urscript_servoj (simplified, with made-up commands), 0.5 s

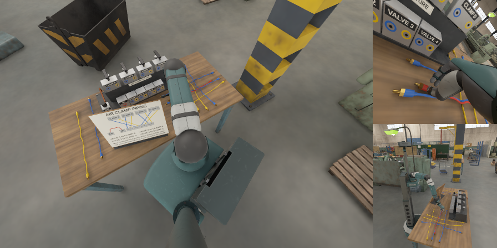R joints 40 81 78 -16 5, 541 -383 853, 3 4 -100, 72 -70 0, 11, tips 16 35 122, 21 61 124, 4 61 124. Torso joints 880. Base. Head -51 63. Camera -21 123 1811, 28 -35 -89, -78 -62 0
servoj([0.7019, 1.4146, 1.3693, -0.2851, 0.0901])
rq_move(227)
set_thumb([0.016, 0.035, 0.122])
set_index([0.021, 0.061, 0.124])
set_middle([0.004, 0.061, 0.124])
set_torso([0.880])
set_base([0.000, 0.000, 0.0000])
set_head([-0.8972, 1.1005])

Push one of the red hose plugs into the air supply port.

servoj([0.6983, 1.4807, 1.2852, -0.2694, 0.0930])
rq_move(201)
set_thumb([0.015, 0.028, 0.125])
set_index([0.021, 0.064, 0.126])
set_middle([0.004, 0.063, 0.125])
set_base([0.000, 0.000, -0.0002])
set_head([-0.8957, 1.1005])
